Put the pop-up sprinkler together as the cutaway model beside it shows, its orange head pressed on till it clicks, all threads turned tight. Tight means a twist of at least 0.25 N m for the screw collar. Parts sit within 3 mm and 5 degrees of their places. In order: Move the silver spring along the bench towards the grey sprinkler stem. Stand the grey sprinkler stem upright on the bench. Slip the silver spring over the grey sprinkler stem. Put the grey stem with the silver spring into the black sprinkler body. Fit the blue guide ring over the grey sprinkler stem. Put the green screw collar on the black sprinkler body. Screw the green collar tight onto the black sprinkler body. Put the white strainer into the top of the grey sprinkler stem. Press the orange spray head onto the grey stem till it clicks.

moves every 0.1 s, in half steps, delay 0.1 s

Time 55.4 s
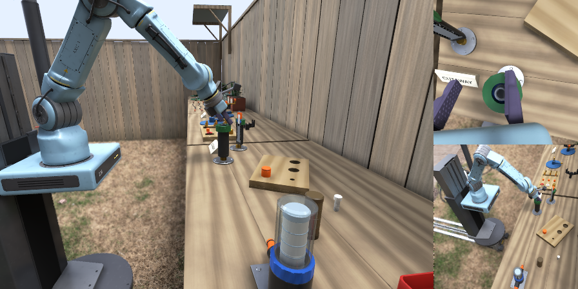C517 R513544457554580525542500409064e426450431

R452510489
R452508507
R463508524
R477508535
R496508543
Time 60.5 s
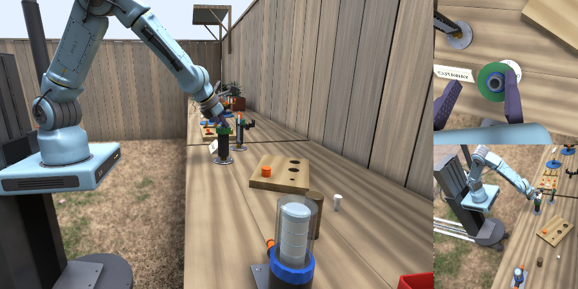C517 R510546455553581525542500409064e425450428

R506498476
R504512484
R502522496
R499522502
R498518504500500500483
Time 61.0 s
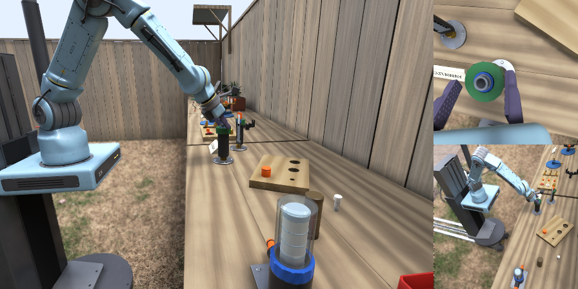C517 R511547451553581524542500409064e425451426

R497510505
hold
hold
hold
hold
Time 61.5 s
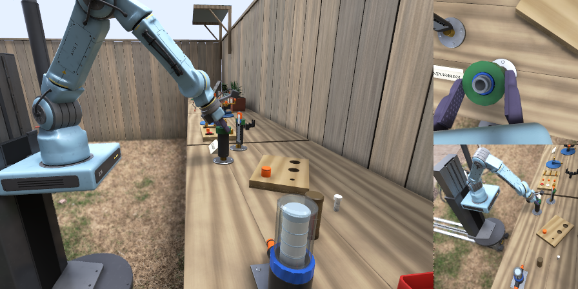C517 R511550452553581525542500409055e427452425

R500500500500500500490
R498502499500506500500
R496500498500512500500
R496500498500516500500
R496500498500516500500
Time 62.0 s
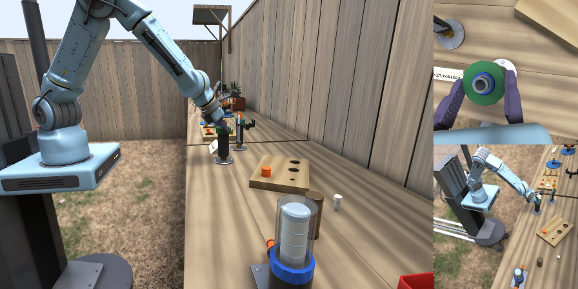C517 R511550452554581523539500408054e426451427

hold
hold
hold
R498500499500510500500
R496500498500518500500
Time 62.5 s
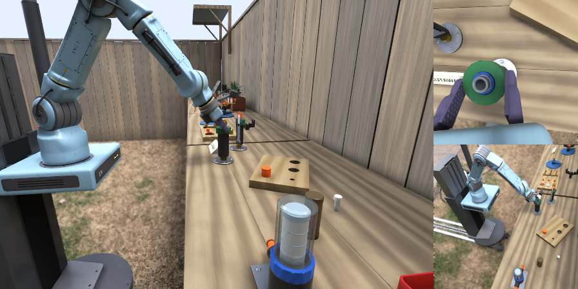C517 R510550452555581519533500405054e426450430

hold
R498500499500506500500
hold
hold
R501500498500504500511
R501498498
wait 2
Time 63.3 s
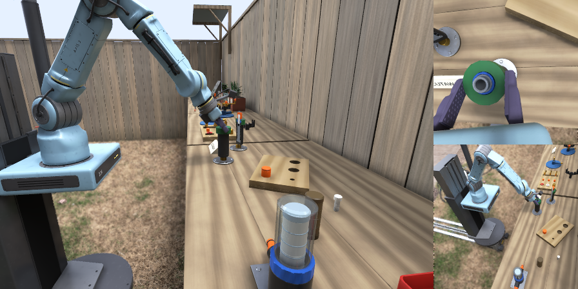C517 R510550452556581516526500403053e426449434

hold
hold
hold
hold
R498500499
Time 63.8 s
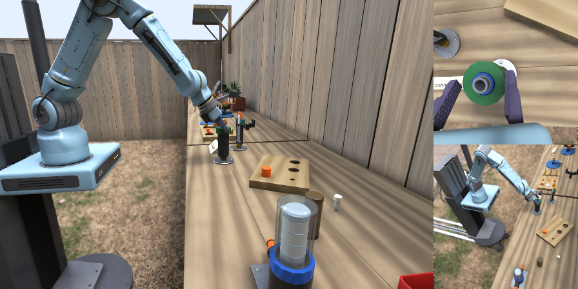C517 R510549451557581515525500403064e426449434

R500500496
R501500494
hold
hold
hold
R500478500
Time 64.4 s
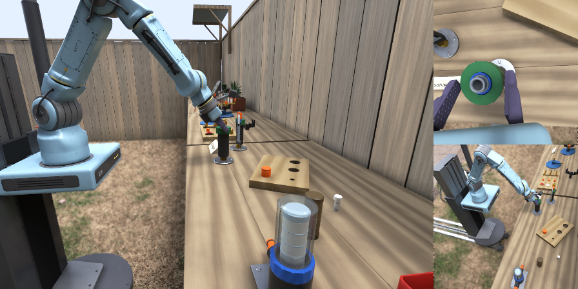C517 R510549451557581515524500403064e425449434

R502454496500500500497
R512440486499502497500e472478510
R526446466500506496495e480488499
R545476440501512494500e507508481
R558508422499514493496e534528466
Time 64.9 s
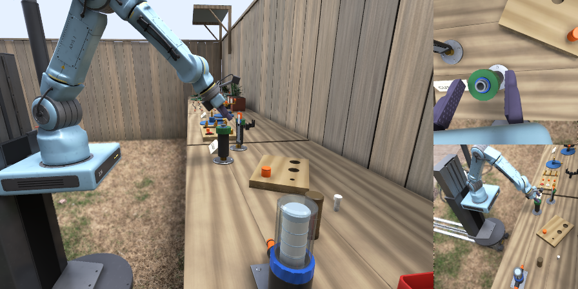C517 R514537446559580513522500402059e420445435

R566526411498516490500
R566528411499516488496
R563528413501516489500
R566530411501516489496
R566528412498516490500
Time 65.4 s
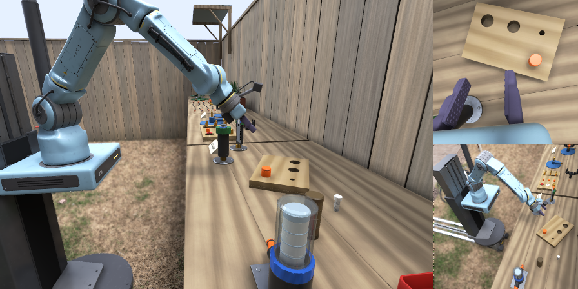C517 R531544422567574504507499400049e431456425

R566528412498516490496
R566528412499516488500
R564528411499516488496
R566528412501516489500
R565528414501516489496
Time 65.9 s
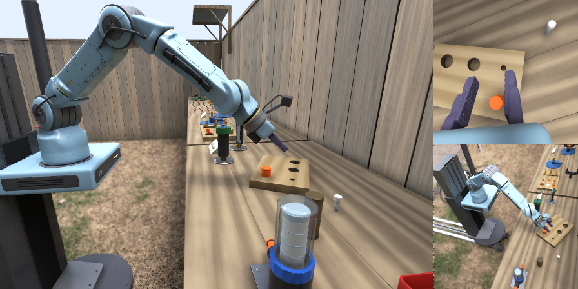C517 R549552398573568492491498400038e443472416

R564528411499516488500
R565528414498516490497
R559526425498514490500
R553524433500512491500
R538526448499510493500
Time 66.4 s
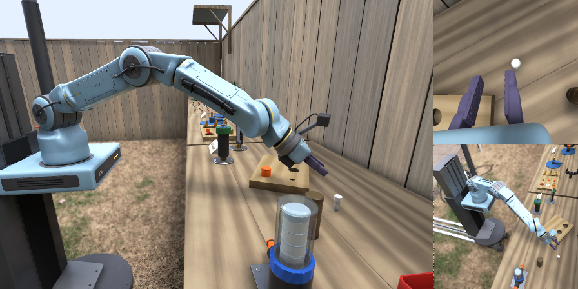C517 R566559375577561482477500403031e455496412

R523530473
R511524492
hold
hold
hold
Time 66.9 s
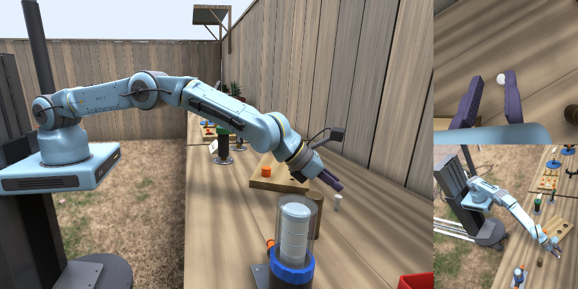C517 R570564369578559479474500404031e459512411

R500504500501500498497
R503514499
R506524497
R508530502
R504524505
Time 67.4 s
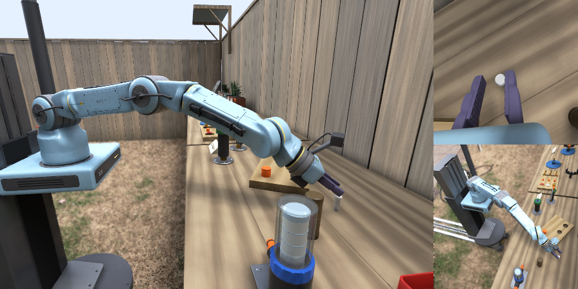C517 R571568369578559479474501404028e459515410

R501514503
hold
hold
R500498500500500500485
hold
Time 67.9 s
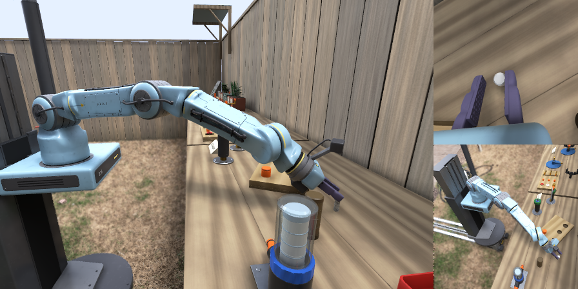C517 R571571369578559479474500404028e459518410

hold
hold
R500500500500500500494
R500500500500500500494
hold
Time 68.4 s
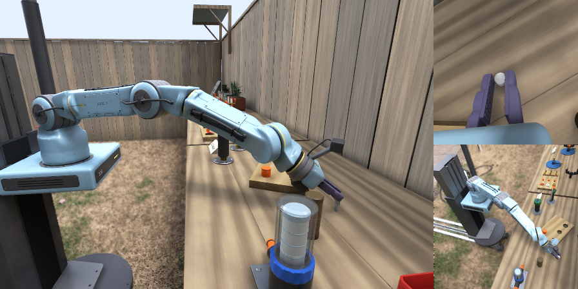C517 R571570369578559479474500404015e459518410

hold
R498482504
R493466510500498500500
R481462528500494500500
R469472543500492500500
R460470556500490500500
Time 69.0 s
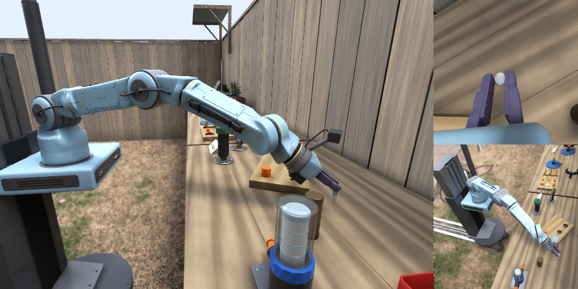C517 R570565372579558480476500403015e458508410

R451468569502486501500
R445466580501482503500
R444464582499482502500
R444466582500484500500
R444466579502484501500e456438493
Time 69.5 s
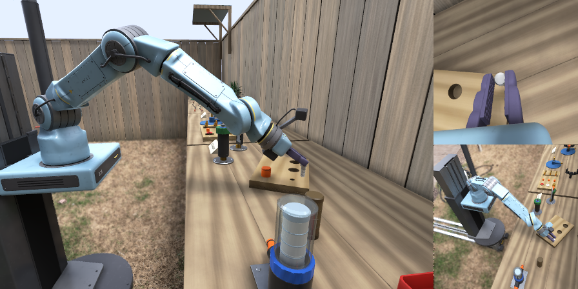C517 R555555394581559492491499400015e443481405

R444466579502482501500e457440500
R443464583502482501500e458444503
R444466582502484501500
R445466580500484500500
R444466579500484500500
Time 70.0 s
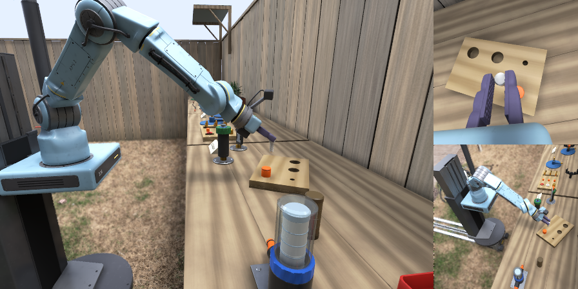C517 R541546414581559504505500400015e434468406

R444466579502484501500
R445464580502482501500
R445464580500482500500
R445466580500484500500
R443464583500484500500
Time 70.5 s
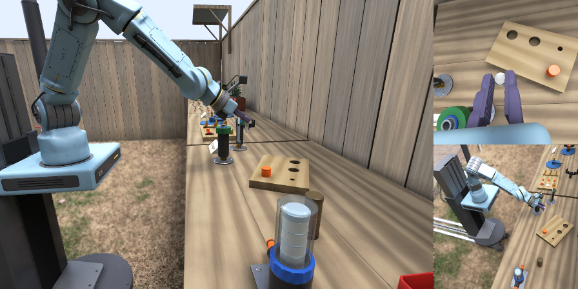C517 R525536436579558517521500402015e423456409

R443464583502484501500
R444464579502484501500
R446472574500484500500
R456492563500486500500
R469510547500490500500
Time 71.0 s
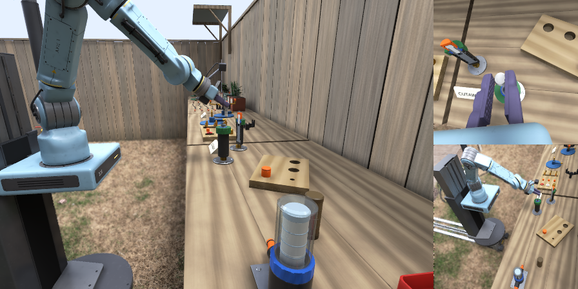C517 R509527458576558529535500406015e414447415

R484524526500494500500
R494526511e515510501
R499516502
hold
hold
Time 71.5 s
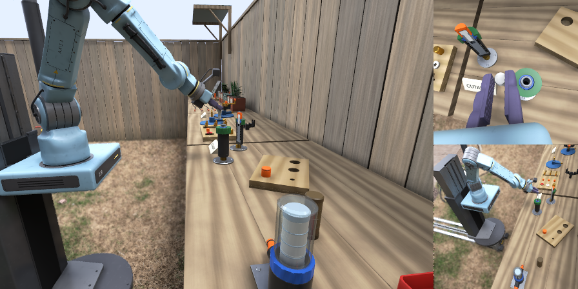C517 R505532465574559533540500408015e415448416

hold
R510504476
R519508454
R518512456
R512510477
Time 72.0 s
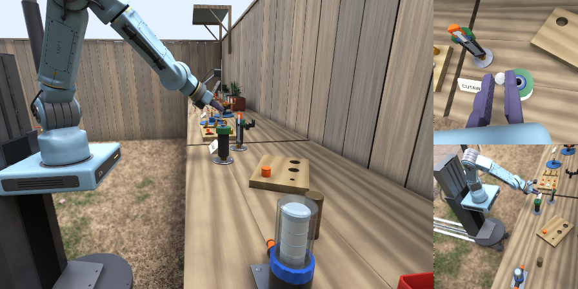C517 R508533458574559533540500408015e416451410

R505510491
R502512496
R501512498
R500510500
hold
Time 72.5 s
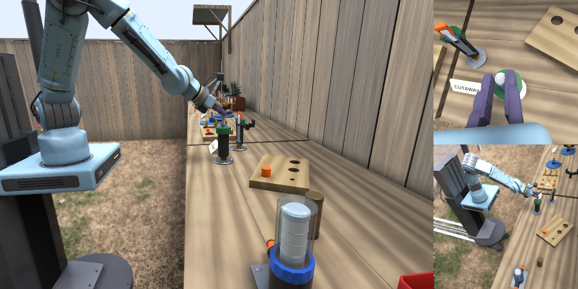C517 R509535457574558533540500408015e417452409

hold
R500502500
hold
hold
hold
R500510500
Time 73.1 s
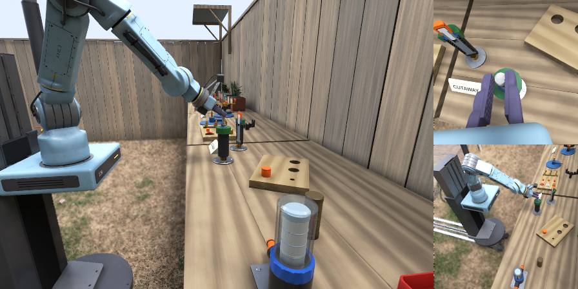C517 R509536457574559533540500408015e418453408

R500520500
R500524500
R500522500
R500516500
R500510500
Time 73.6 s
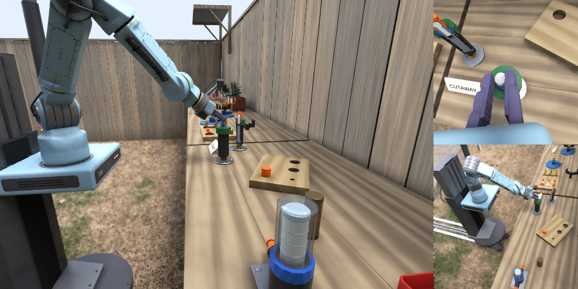C517 R508541457574558533540500408015e421456407

R500506500
R500502500500500500511
hold
hold
hold
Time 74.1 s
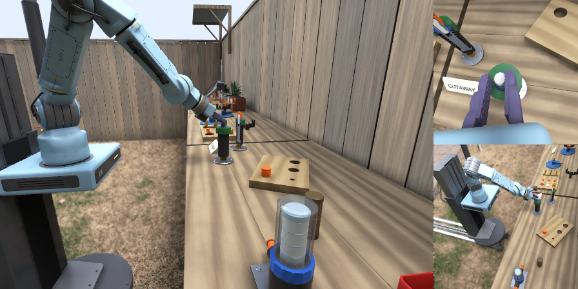C517 R508542457574558533540500408024e422457406

R501500498
hold
R502500496
hold
hold
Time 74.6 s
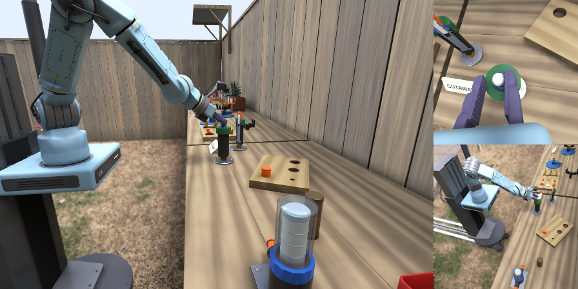C517 R509542456574558533540500408027e422457406

hold
R501478498
R504460493499502502503
R516462472499504506500
R532482447496508512504
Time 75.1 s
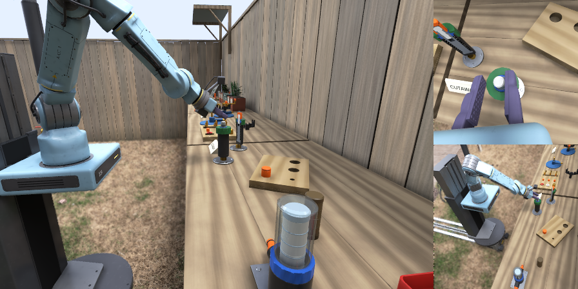C517 R509537455574559532539500408030e419454407

R547504423496512516500
R553522415495514518503
R555532407494516520500
R555532407494516520503
R555530407494514520500
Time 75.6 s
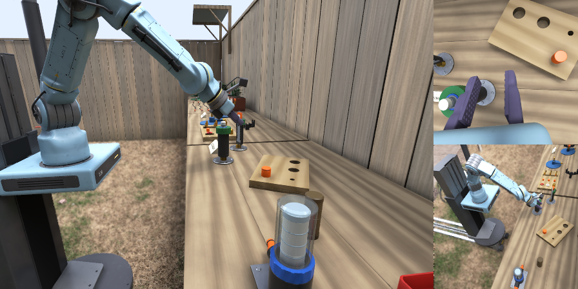C517 R523541433567572521528502404037e423455412

R555532407494514520503e553538511
R554536409493514519500e554548508
R548542415494514517500e555556506
R539556433495512513500e552558500
R528566454497508510500e544556493
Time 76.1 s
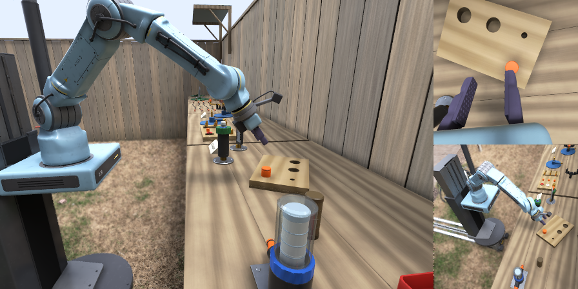C517 R537551409555583509515501401041e437467414

R515560476497504505500e530544493
R505546491
R501524498
hold
hold
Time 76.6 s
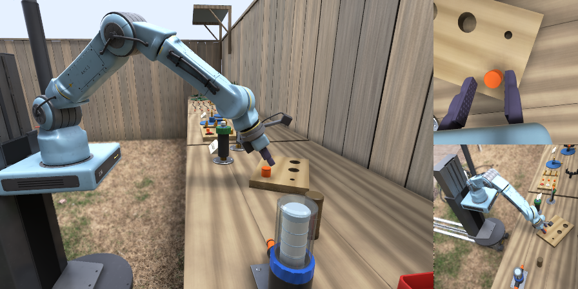C517 R540563404552585506512500401041e445477413

hold
R497512505500502500497
R496524512
R497528514
R497526510
R497524505
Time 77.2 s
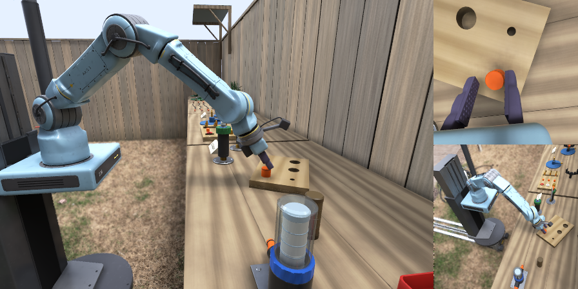C517 R539567406552585506511500401038e446478414

R499522502
R499514502
hold
hold
R500500500500500500481
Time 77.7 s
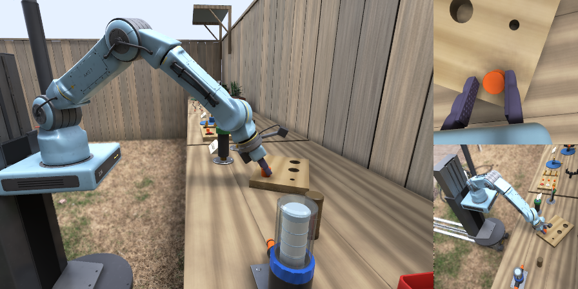C517 R539571407552585506511500401038e447480414

hold
hold
hold
hold
hold
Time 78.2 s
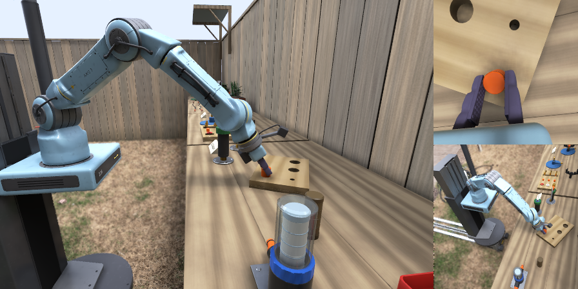C517 R539571407552585506511500401027e447480414

R500500500500500500490
hold
hold
hold
hold
R500478500
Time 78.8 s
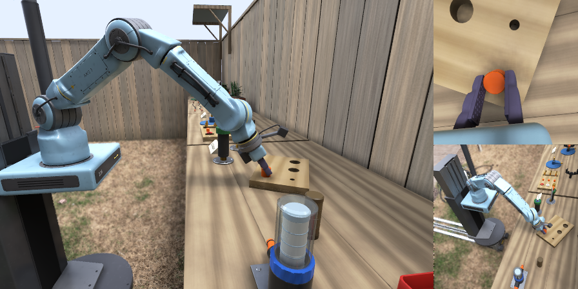C517 R539571407552585506511500401026e447480414

R498456504500498500500
R486434518500496500500
R476426533500494500500
R463430551502492501500
R453444566502488501500
